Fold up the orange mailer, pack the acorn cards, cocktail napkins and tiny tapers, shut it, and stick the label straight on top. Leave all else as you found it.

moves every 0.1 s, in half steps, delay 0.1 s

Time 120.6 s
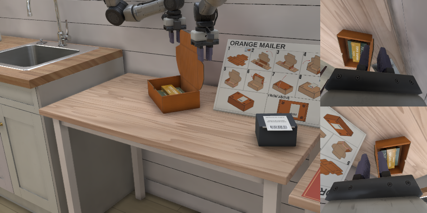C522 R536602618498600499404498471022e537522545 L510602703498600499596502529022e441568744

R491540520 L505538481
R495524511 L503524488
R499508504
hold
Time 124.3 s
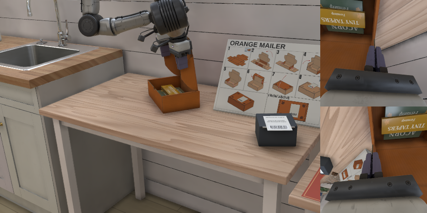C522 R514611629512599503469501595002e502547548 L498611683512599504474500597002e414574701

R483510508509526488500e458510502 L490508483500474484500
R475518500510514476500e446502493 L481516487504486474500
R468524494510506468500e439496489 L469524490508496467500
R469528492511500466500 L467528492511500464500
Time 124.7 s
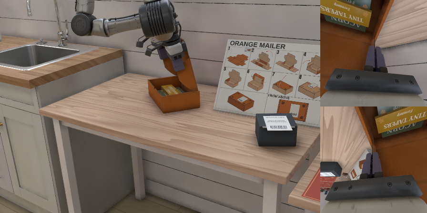C522 R510614629528596508482497598002e491548547 L495614680527596508462503592002e404573699

R471532491509496463500 L471530493511502464500
R474534489509496463500 L473532493511504464500
R476536490509496463500 L475532494513504464500
R478536490507496465500 L476534496513504464500
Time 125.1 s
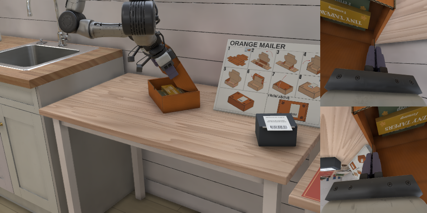C522 R505619628550585515479496598002e481547546 L490620679549586515465504593002e393570702

R482538491507496465500e452508517 L480536497513504464500
R485538494507496465500e462512521 L484536498515504467500
R489534495505498470500e472514520 L488530497511504472500
R491526496503498478500 L492522498507504479500
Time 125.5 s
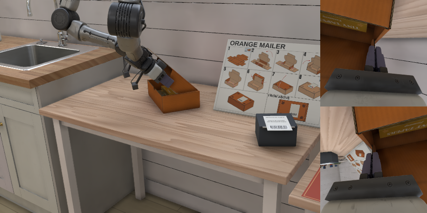C522 R502627626570568521474497597002e471548549 L486627679569569521468503595002e385567702

R496514499503498488500 L496512499505502489500
hold
hold
hold
L500500500500500500512
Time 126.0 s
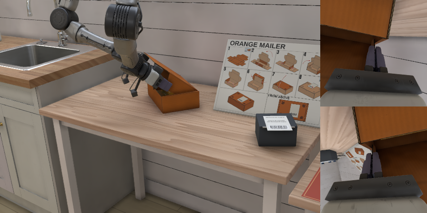C522 R501629625575563522474497596002e468549551 L485629678574563522469503595002e384566702

hold
hold
hold
hold
hold
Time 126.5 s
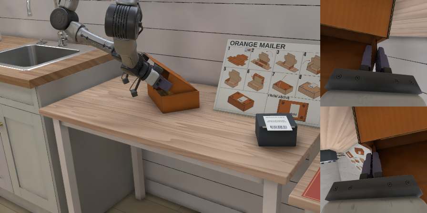C522 R501629626575563522473497596002e468549551 L485629678574563522469503595014e384566702

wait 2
L498498500
L479486495
L456476495
L446480527e452478535
L453486562500502500510e458480561
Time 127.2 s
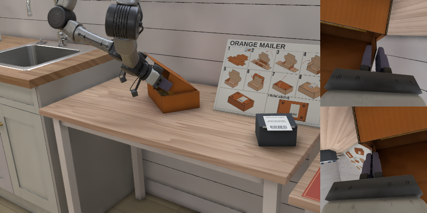C522 R501629626574563523473497596002e469549551 L481627678574563522469503595014e380564702

L470484569503510505500
R500502502 L480478545507520512500
L491474518509526515500
L497472505510528517500
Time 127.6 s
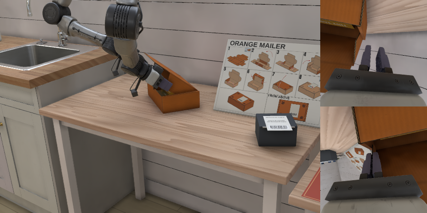C522 R501629626575563523473497596002e468549551 L473623689573566518476499597021e373561715

L499470498510530517500
L499470498510530517500
L496470499510530517500
L496470499510532519500
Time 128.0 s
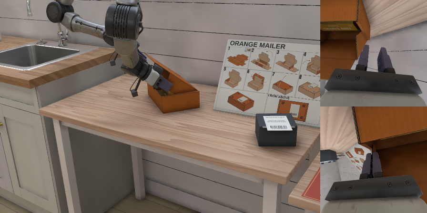C522 R501629626575563523473497596002e468549551 L472616689567574507501490599024e375561730

L497470497510532519500
L497470497510530517500
L497470497510530517500
L496470499510530517500e535504540
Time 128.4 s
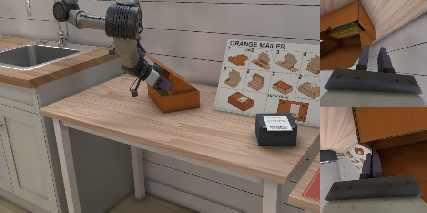C522 R501629626575563523473497596002e468549551 L471610688557582499524484596024e381561738

L496470499510530517500
L496470501510530519500
L496470499510532519500
L497470497510532517500
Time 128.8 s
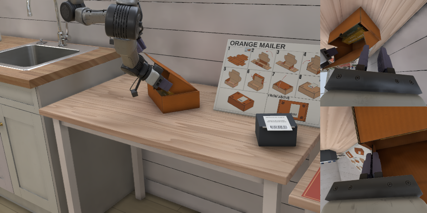C522 R501629626575563523473497596002e468549551 L471603688545589494547482586024e389562745

L500476485510530517500
L505484472510528519500
L513492456508530518500
L518500445510530517500
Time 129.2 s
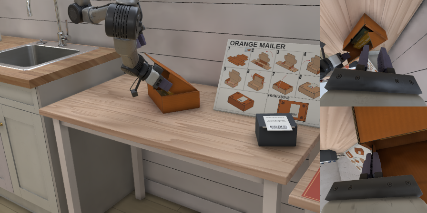C522 R501629626575562523473497596002e468549551 L471599684531595492567484572024e399567743

L520504439510530517500
L518504437510530517500
L518504437510530517500
L518504437510530519500
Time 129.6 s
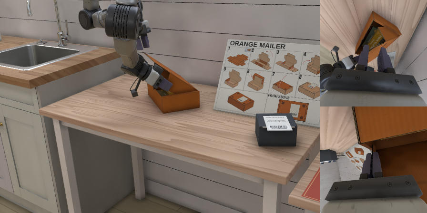C522 R501629626575562523473497596002e468549551 L474599673519598493581488557024e410572735

L518506438510530519500
L515510440508530517500
L509514447507526514500
L505514458505520512500
